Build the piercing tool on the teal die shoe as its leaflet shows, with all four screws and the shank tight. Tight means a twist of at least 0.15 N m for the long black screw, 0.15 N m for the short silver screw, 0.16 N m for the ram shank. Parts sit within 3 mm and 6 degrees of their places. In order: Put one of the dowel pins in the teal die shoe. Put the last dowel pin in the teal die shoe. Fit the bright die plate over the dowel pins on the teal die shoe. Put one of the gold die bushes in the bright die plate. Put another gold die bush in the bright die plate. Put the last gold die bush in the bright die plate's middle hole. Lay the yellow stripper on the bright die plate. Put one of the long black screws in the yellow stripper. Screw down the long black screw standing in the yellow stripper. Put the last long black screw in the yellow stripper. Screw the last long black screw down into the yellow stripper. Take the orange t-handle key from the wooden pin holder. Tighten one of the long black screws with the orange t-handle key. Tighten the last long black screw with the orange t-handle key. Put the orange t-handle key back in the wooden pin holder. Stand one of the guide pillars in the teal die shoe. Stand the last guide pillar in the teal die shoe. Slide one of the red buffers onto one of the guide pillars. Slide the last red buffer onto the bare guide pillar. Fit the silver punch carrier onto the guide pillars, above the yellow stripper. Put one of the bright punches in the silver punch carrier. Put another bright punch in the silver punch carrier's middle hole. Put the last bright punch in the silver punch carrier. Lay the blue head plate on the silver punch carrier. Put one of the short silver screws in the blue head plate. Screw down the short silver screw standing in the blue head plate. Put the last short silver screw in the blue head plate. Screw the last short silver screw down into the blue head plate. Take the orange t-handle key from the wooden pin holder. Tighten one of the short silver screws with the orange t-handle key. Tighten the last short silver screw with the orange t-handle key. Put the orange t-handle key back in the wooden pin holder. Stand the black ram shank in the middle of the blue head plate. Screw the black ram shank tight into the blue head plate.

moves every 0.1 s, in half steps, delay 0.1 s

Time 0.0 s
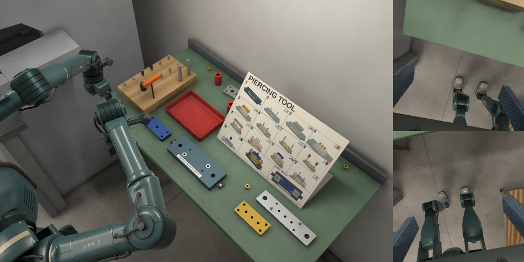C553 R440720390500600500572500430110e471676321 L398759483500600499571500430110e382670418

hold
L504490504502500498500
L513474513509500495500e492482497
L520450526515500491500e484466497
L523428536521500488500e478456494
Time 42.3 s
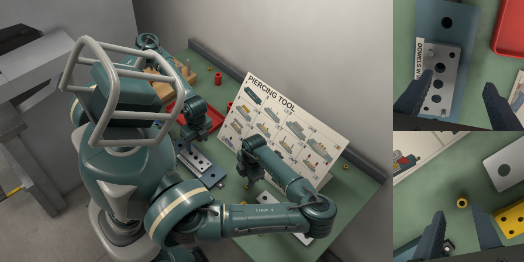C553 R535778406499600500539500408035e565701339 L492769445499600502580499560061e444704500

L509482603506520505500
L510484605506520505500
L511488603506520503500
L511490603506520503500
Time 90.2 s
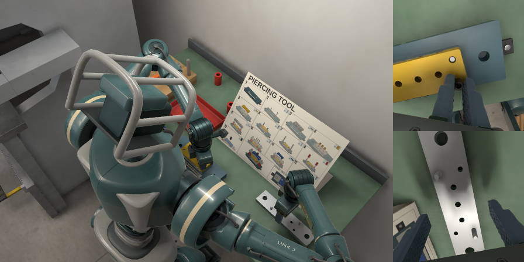C553 R566778375501600500425500433076e571702303 L496774418500600499507499400012e457696479

L500504502500608500500
L500504502502608500500
L500504502502600500511
L500502502500562500500
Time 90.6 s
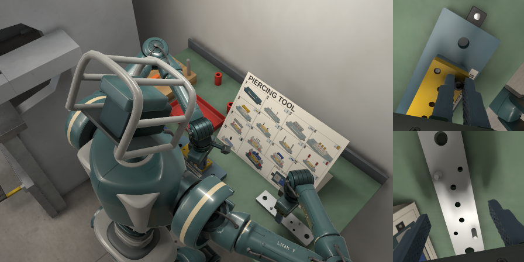C553 R566777375501600499425500433076e570703302 L496774418500600500433500426012e458694478

L500502502500522500500
hold
hold
hold
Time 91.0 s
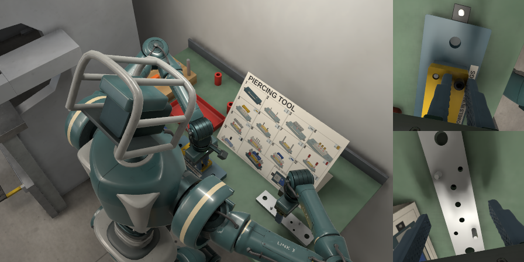C553 R566778375501600499425500433076e570703302 L496774419500600500426500432023e458694478

hold
hold
L500500500500454500500
L500500500500408500500
L500500500500394500500
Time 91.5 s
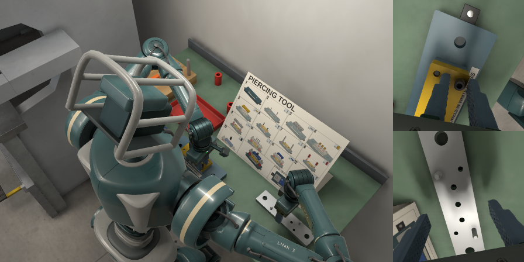C553 R566778375501600500425500433076e570703302 L496774419500600500454500411023e458695479

L500500500500394500500
L500500500500394500500e500502500
L500500500500394500500
L500500500500392500500
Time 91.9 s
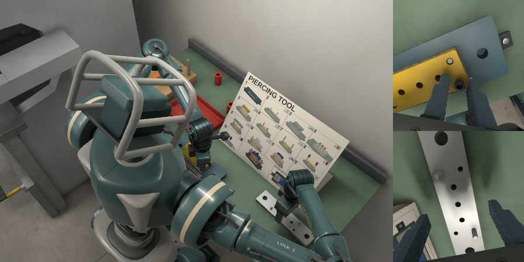C553 R566778375501600499425500433076e570703302 L496774419500600500533500406023e458696479

L500500500500392500500
L500500500500394500500
L500500500500394500500e500502500
L500500500500394500500
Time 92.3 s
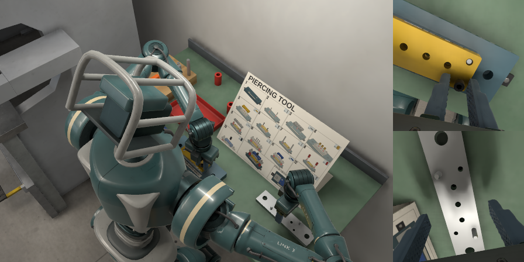C553 R566777375501600500425500433076e570703302 L496774419500600500592500460023e457697479

L500500500500394500500
L500500500500392500500
L502500500500392498500
L500500500500394498500
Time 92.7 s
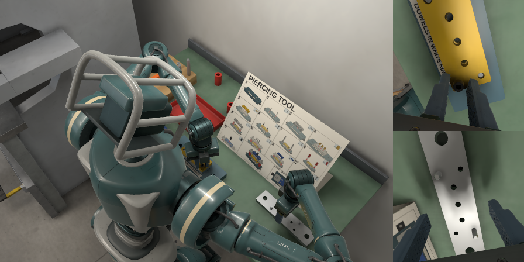C553 R566778375501600500425500433076e570703302 L496774419500600500592500540023e457699480

L498500500500394500500e498506502
L500500500500394500500
L502500498500394500500
L500500500500392500500
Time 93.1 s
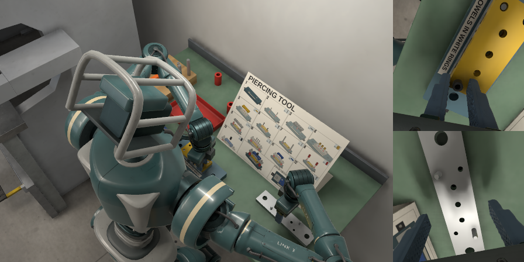C553 R566778375501600499425500433076e570703302 L496774419500600500534500594023e456702480

L500500500500392500500
L500500500500394500500e500504500
L500500500500394500500
L500500498500394500500
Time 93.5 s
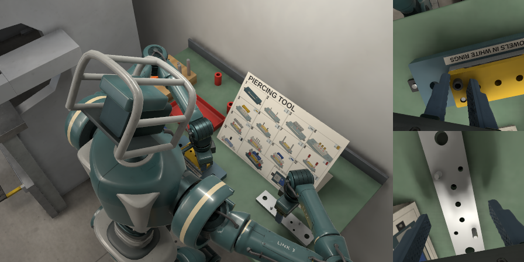C553 R566777375501600500425500433076e570703302 L496774419500600500454500589023e456703480

L500500498500394500500
L500500500500392500500
L500500500500392500500
L500500500500394500500e498506502
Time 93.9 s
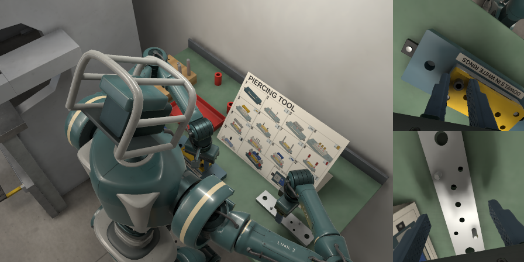C553 R566778375501600500425500433076e570703302 L496774418500600500404500526023e455707480

L500500500500402500500
L500500500500438500500
hold
hold
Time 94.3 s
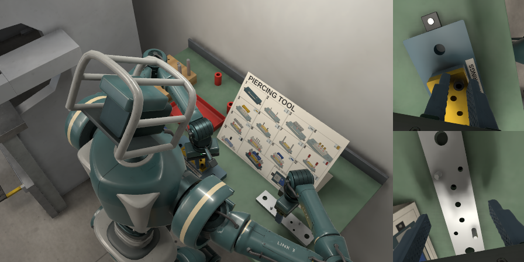C553 R566778375501600499425500433076e570703302 L496774419500600500402500479023e455708481

L500500500500500500477
hold
hold
hold
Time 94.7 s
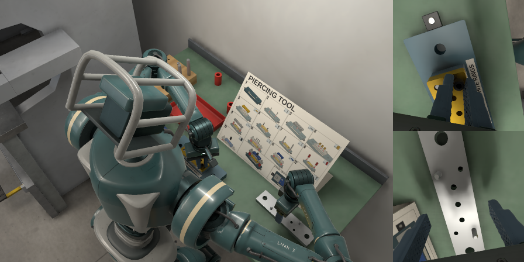C553 R566778375501600500425500433076e570703302 L496774419500600500402500479012e455708481

hold
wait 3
L500500500500546500500
L500500500500592500500
L500500500500606500500
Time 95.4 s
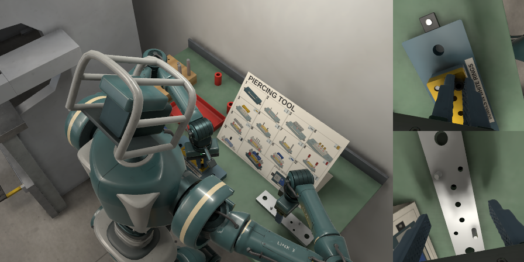C553 R566778375501600499425500433076e570703302 L496774419500600500400500503012e455707480

L500500500500606500500
L500500500500606500500e504480498
L500500500500606500500
L500500500500608500500
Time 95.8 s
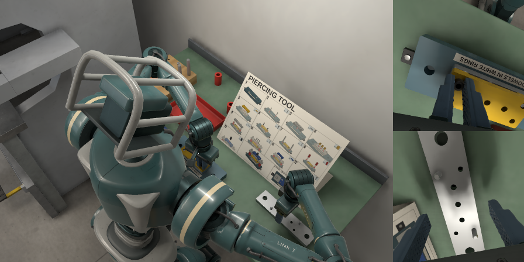C553 R566778375501600499425500433076e570703302 L496774419500600500434500575012e456704480

L500500500500608500500
L500500500500606500500
L500500500500606500500
L500500500500608500500
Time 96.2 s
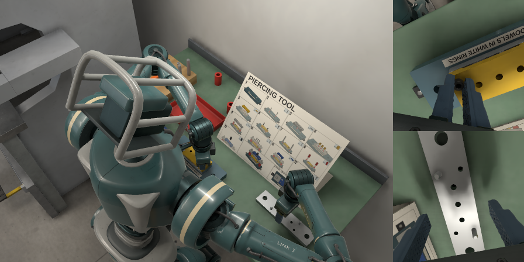C553 R566778375501600499425500433076e570703302 L496774418500600500510500600012e456702480

L500500500500606500500e504484496
L500500500500606500500
L500500500500608500500
L500500502500608500500
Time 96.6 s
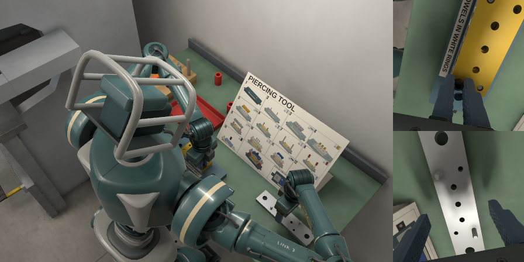C553 R566778375501600500425500433076e570703302 L496774418500600500580500560012e457699479

L500500502500606500500
L500500502500606500500
L500500502500606500500e500488500
L500500502500606500500
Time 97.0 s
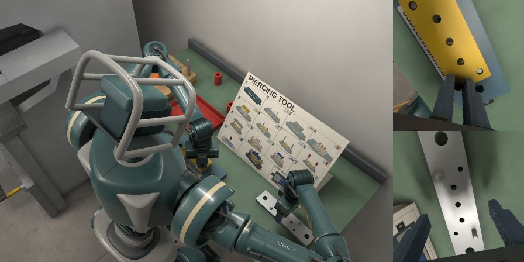C553 R566778375501600500425500433076e570703302 L496774418500600500599500483012e457698479

L500500502500606500500
L500500502500608500500
L500500502500608500500e500488500
L500500502500606500500
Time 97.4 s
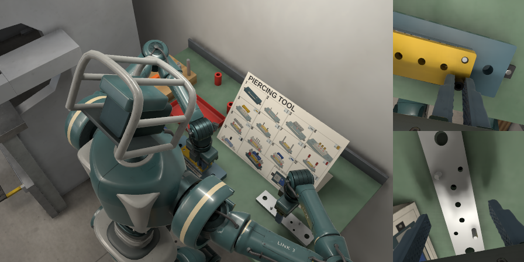C553 R566778375501600500425500433076e570703302 L496774418500600499554500416012e457696479

L500500502500606500500
L500500502500606500500
L500500502500606500500
L500500502500608500500e505488494
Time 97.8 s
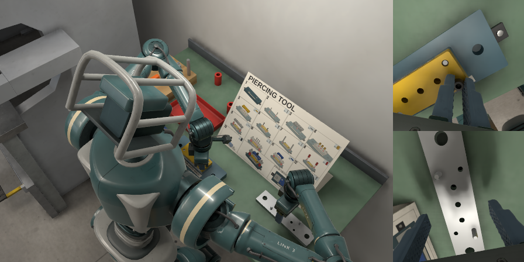C553 R566778375501600500425500433076e570703302 L496774418500600499476499403012e458695479

L500500502500600498511
L500500502500560498500
L500500502502520500500
hold
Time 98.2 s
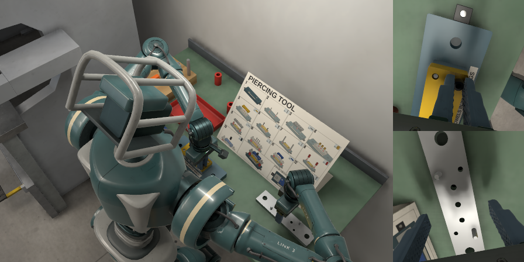C553 R566778375501600500425500433076e570703302 L496774418500600499427500432012e458694478

hold
hold
L500500500500500500500
hold
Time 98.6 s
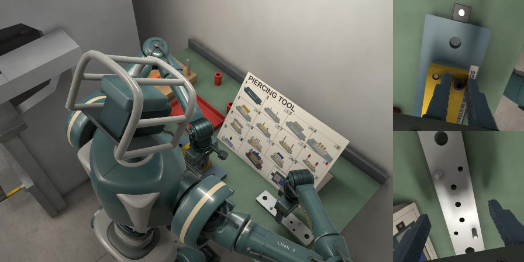C553 R566778375501600499425500433076e570703302 L496774419500600500427500432023e458694478

hold
hold
L500500500500454500500
L500500500500408500500
L500500500500394500500
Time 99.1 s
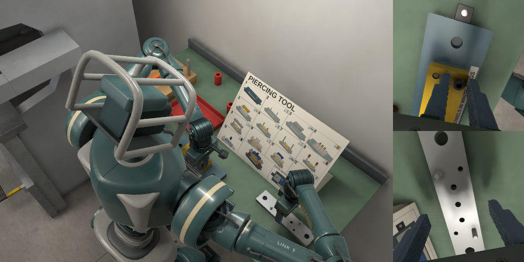C553 R566778375501600500425500433076e570703302 L496774419500600500445500416023e458695478

L500500500500394500500
L500500500500394500500
L500500500500394500500e500500500
L500500500500392500500
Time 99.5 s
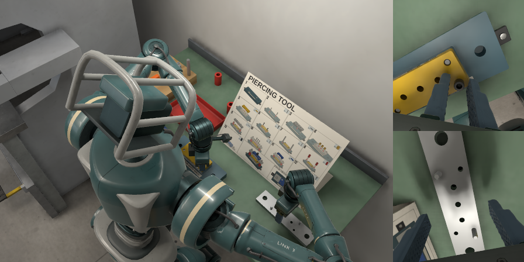C553 R566778375501600500425500433076e570703302 L496774419500600500523500403023e458696479

L500500500500392500500
L500500500500394500500
L500500500500394500500
L500500500500394500500
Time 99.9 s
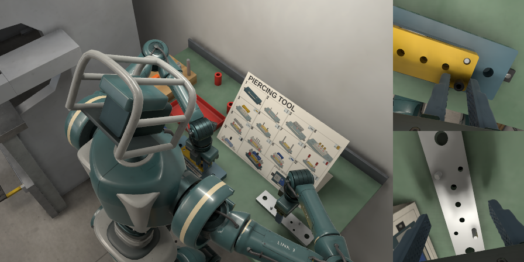C553 R566778375501600500425500433076e570703302 L496774419500600500587500451023e457698479

L500500500500394500500
L500500500500392500500e498502502
L500500498500392500500
L500500498502394500500
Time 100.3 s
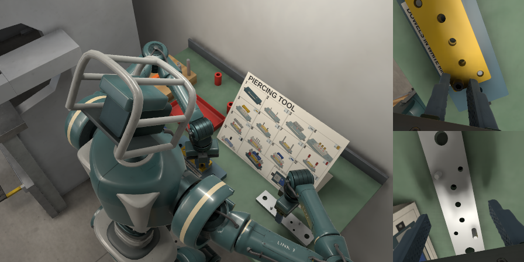C553 R566778375501600499425500433076e570703302 L496774419500600499595500531023e457699480

L500500500502394500500
L500500500500394500500
L500500500500394500500
L500500500500392500500
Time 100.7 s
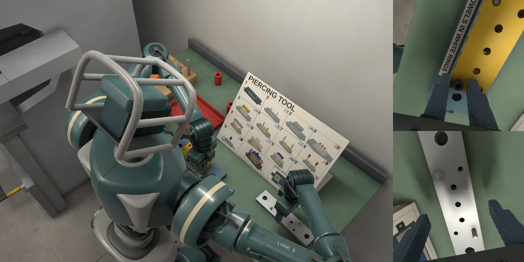C553 R566778375501600500425500433076e570703302 L496774419500600500543500590023e457702480

L500500500500392500500e498504502
L500500500500394500500
L500500500502394500500
L500500500502394500500
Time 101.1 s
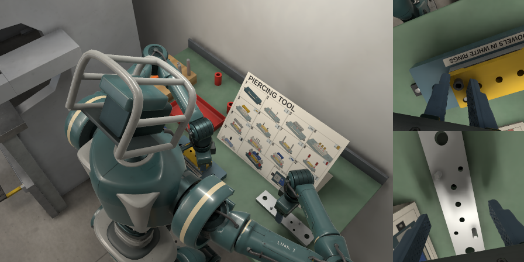C553 R566778375501600500425500433076e570703302 L496774419500600500463500593023e456703480

L500500500500394500500
L500500500500392500500
L500500500500392500500
L500500500500394500500e500508498
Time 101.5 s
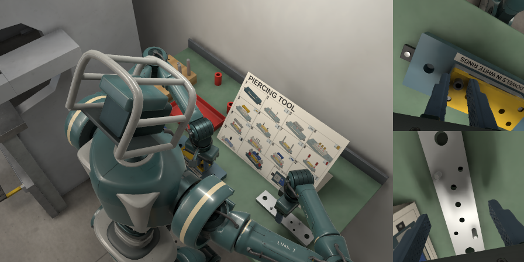C553 R566778375501600499425500433076e570703302 L496774419500600500407500536023e455707480

L500500500500402500500
L500500500500440500500
L500500500500478500500
hold
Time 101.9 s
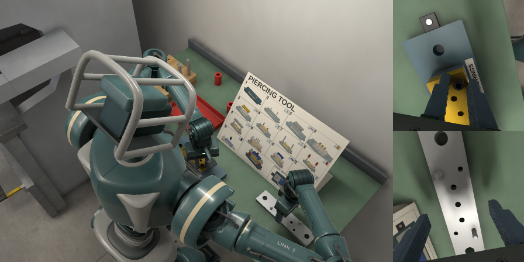C553 R566778375501600499425500433076e570703302 L496774419500600500402500480023e455708481

L500500500500502500477
L500500500500502500500
hold
hold
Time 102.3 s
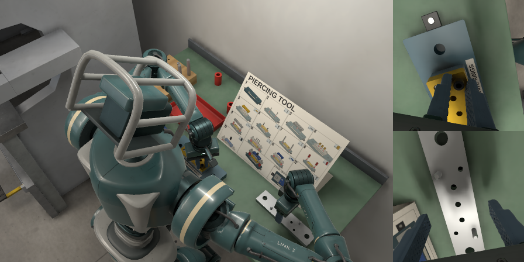C553 R566778375501600500425500433076e570703302 L496774419500600500402500479012e455708481

hold
hold
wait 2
L500500500500546500500
L500500500500590500500
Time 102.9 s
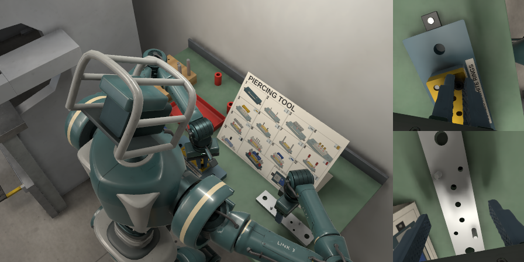C553 R566778375501600499425500433076e570703302 L496774419500600500400500494012e455707481

L500500500500604500500
L500500500500606500500e504482498
L500500500500608500500
L500500500500608500500
